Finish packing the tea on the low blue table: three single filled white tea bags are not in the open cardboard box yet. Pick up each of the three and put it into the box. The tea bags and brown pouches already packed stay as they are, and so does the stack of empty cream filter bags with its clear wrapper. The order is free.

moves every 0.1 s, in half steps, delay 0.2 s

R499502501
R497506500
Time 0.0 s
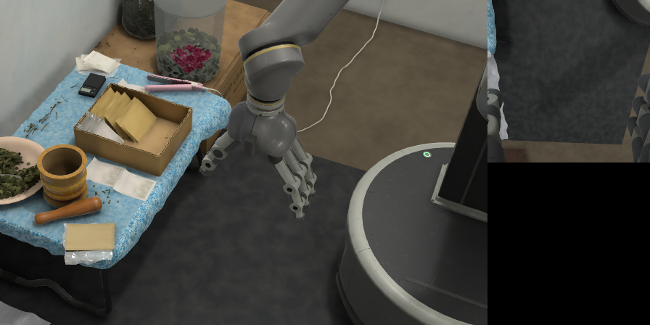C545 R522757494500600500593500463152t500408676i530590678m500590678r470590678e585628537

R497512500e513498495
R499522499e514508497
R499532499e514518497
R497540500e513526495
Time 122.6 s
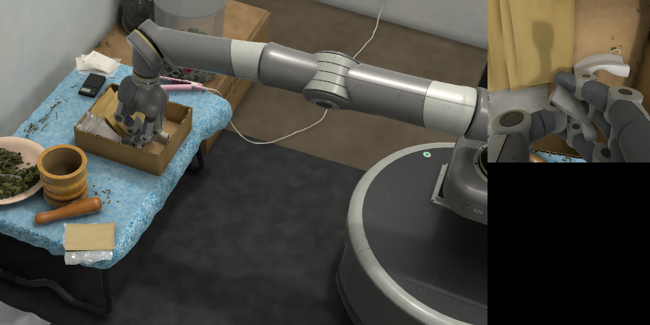C545 R458833600487599504593513465000t500502669i530492671m500515682r470486670e558756565

hold
hold
hold
hold
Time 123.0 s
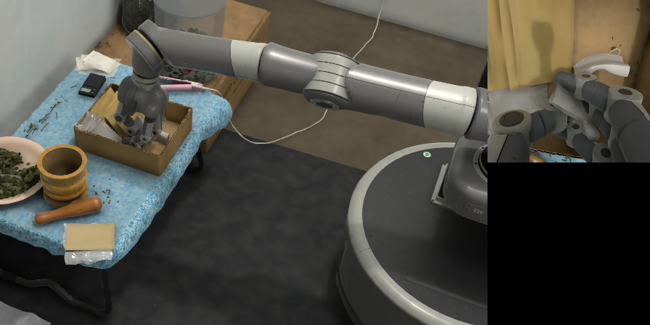C545 R458833600487599504593513465000t500502669i530492671m500515682r470486670e558756564

hold
hold
hold
hold
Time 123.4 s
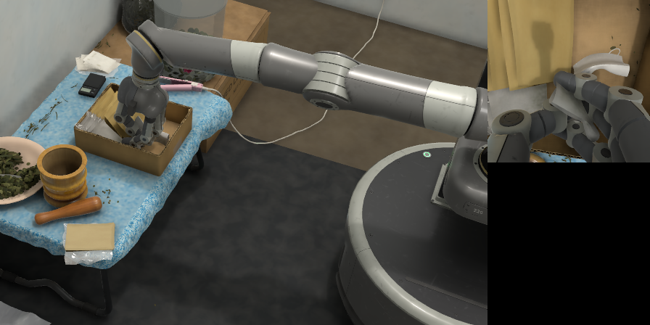C545 R459833600487599504593513465000t500502669i530492671m500515682r470486670e558756564

R492502503m500476490
R492494503t500508495i500504502m500478491r500507503
R492484503t500488503i500521506m500498497r500524507
R492482503t500470506i500533506m500512496r500540507
R492486503t500463507i500537505m500512496r500534505
R490490502t500468505i500526502m500518496r500531504
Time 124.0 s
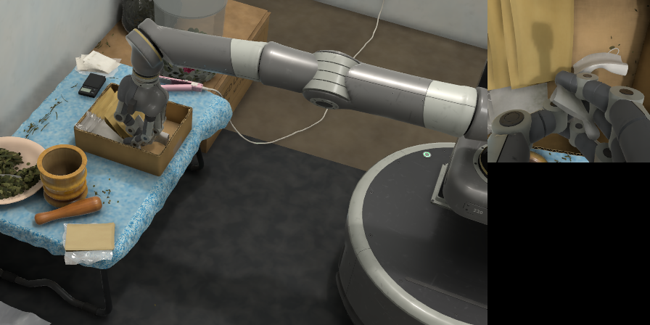C545 R459832600487599504593513465000t500502669i530497673m500517682r470493673e558755564

R492498503t500481502i500515501m500516497r500531502
R492492503i500506500m500509499r500519501
R492480503m500502500r500506500
R492466503m500498501r500496500
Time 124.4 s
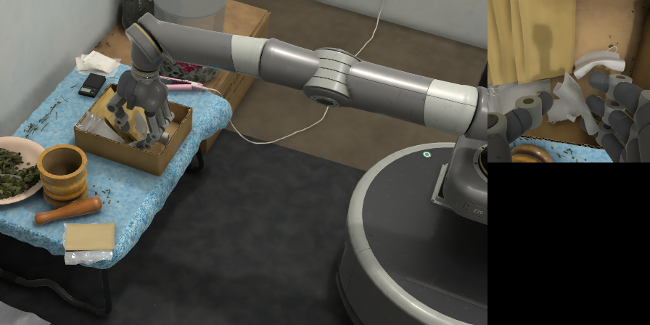C545 R458829600488599504593513465044t500467676i530532678m500533678r470531678e558754564

R492454503m500497501
R496436504
R500428506500500497500
R507428507500500494500
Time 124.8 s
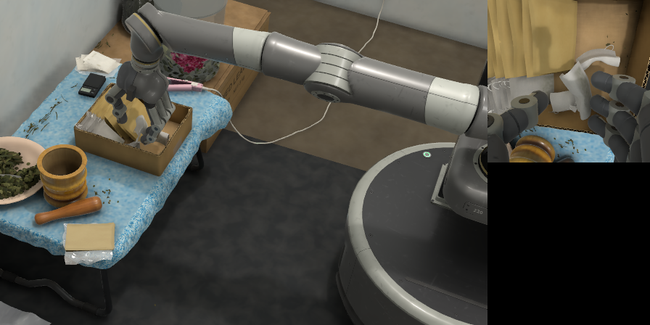C545 R458821600487599504593513465049t500463676i530534678m500536678r470536678e558751565

R512442511498500493500
R509452508
R506468508498500496500
R502482504
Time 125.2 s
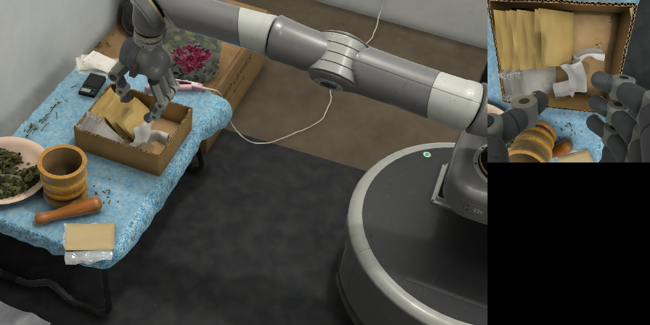C545 R461805601490599504593511465048t500463676i530534678m500534678r470535678e560744566

hold
hold
hold
hold
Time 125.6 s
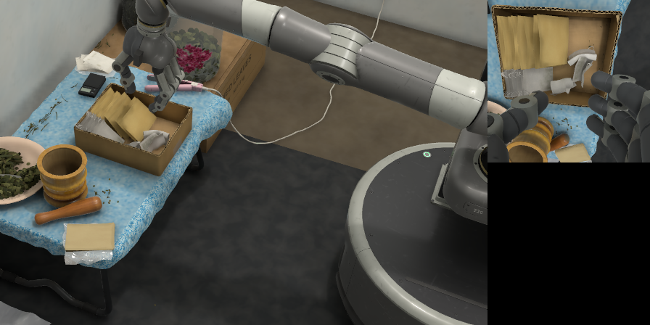C545 R464800602491600503593509465048t500463676i530534678m500534678r470535678e560741566

hold
hold
hold
hold
hold
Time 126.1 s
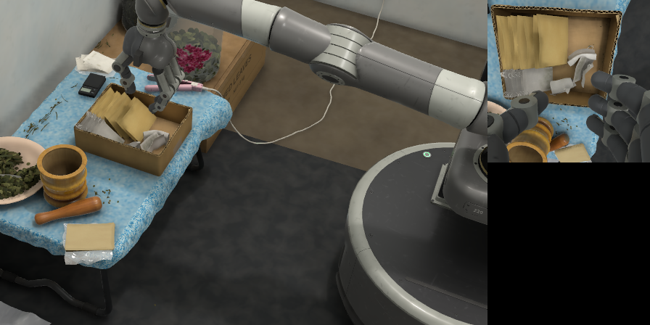C545 R464800602491600503593509465048t500463676i530534678m500534678r470535678e560741566

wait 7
R506496497498500496500t500493500i500508500m500508500r500507500
R522488491497500492500t500484500i500516500m500516500r500515500
R538478483498500490500t500477500i500523500m500523500r500523500
R546478483497500489500t500472500i500527500m500527500r500527500
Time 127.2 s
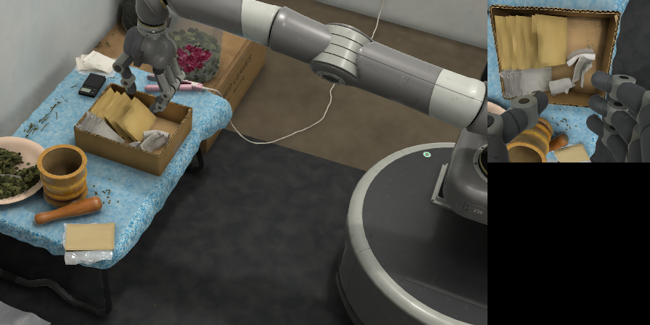C545 R465800601493600502593508465050t500462676i530535678m500535678r470536678e560739564

R538478483498500490500t500474500i500527500m500526500r500528500
R526488489498500490500t500470500i500526500m500526500r500528500
R512496492t500471499i500526499m500526499r500521501
Rt500479499
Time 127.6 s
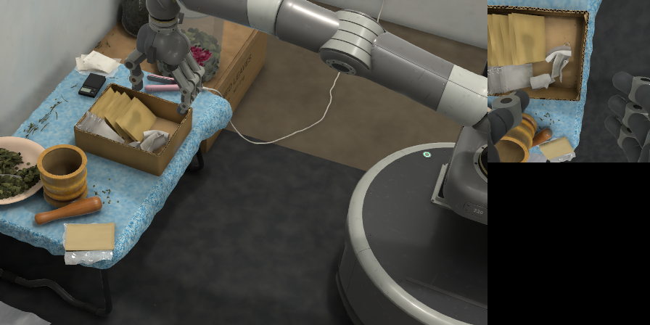C545 R474795597499600501594501465105t500436677i530564679m500564679r470564679e562725555

Rm500510499r500509499
hold
hold
hold
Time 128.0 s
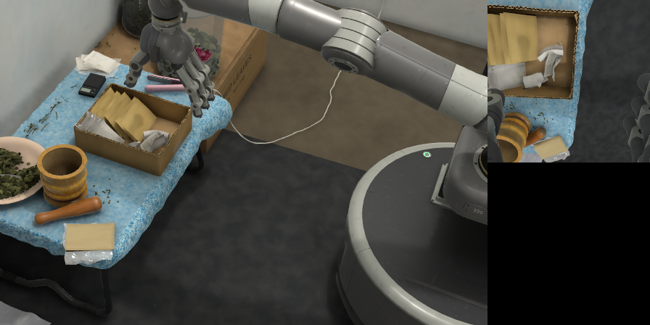C545 R476794596501600500594499465152t500409676i530590678m500590678r470587679e563724555

R494502503
hold
R494502503
hold
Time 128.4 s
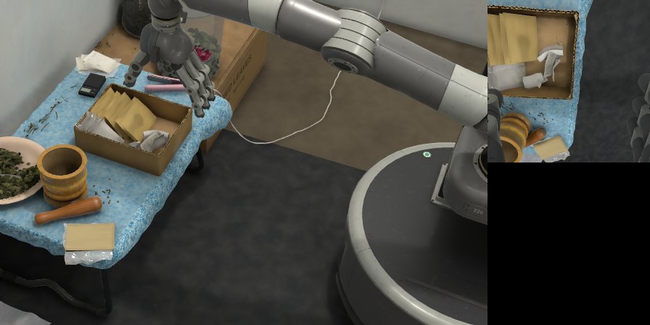C545 R476794596502600500594498465152t500407676i530590678m500591678r470590678e562725555

hold
hold
hold
hold
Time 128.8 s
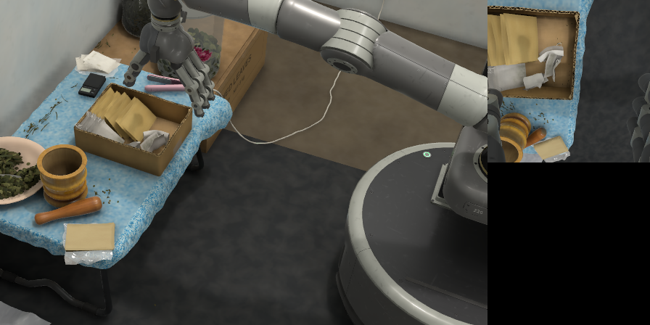C545 R476794597502600500594498465152t500407676i530590678m500591678r470590678e562725555

hold
hold
hold
hold
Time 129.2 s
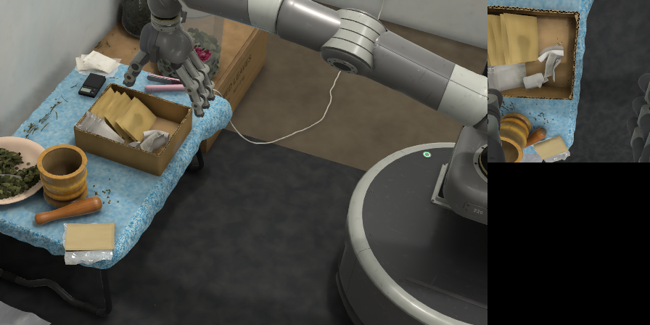C545 R476794597502600500594498465152t500407676i530590678m500591678r470590678e562725555

done
